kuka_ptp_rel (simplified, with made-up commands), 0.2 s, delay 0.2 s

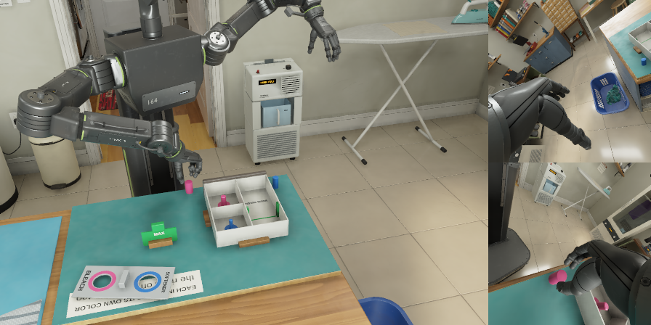R joints 99 48 -116 120 113 -43 -50, 372 -86 71, 1 -3 -100, -27 96 -3, 32, tips 13 17 105, 20 61 105, 5 62 105, -8 34 56, -18 33 50. L joints 54 117 -31 119 108 -68 14, 360 441 328, 0 0 -100, -100 0 0, 81, tips 13 10 103, 18 -89 104, 3 -90 105, -11 -90 102, -24 -88 86. Torso joints 749. Base. Camera 1364 -559 797, -70 48 -53, 58 82 -3

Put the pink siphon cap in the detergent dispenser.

R: PTP_REL {A1 -0.39, A2 -0.24, A3 0.08, A4 -0.37, A5 0.05, A6 -0.04, A7 -0.14}
R: GRIP(3.9)
R: SET_thumb({thumb_x 0.0, thumb_y 0.4, thumb_z -1.9})
R: SET_index({index_x -0.9, index_y 3.2, index_z -0.8})
R: SET_middle({middle_x 0.0, middle_y 2.9, middle_z -0.8})
R: SET_ring({ring_x 0.0, ring_y 0.0, ring_z -1.6})
R: SET_little({little_x -0.1, little_y -0.1, little_z -1.4})
